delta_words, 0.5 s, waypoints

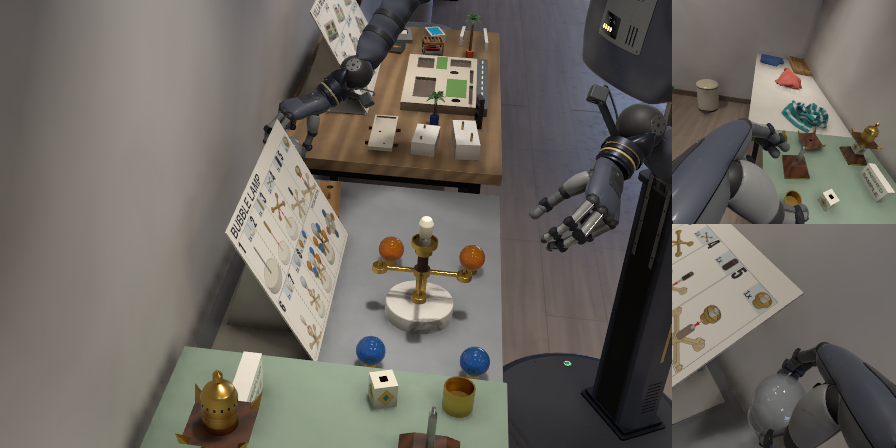R -86 906 1691, -34 93 -18, -82 -38 -42, 60, tips 15 6 125, 24 81 125, 6 82 125, -10 42 56, -22 42 51. L 326 714 1110, -77 63 -7, -6 4 100, 64, tips 15 -7 125, 24 -86 125, 6 -86 125, -10 -40 66, -21 -39 60. Camera 1864, 1 54 84, 100 -2 0

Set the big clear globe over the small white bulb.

R right 92 up 51 near 44 ccw 13 close 15t500514500i499493499m500493498r500501500l501499501 L right 0 close 1t500500500i500500500m500500500r500500500l500500500
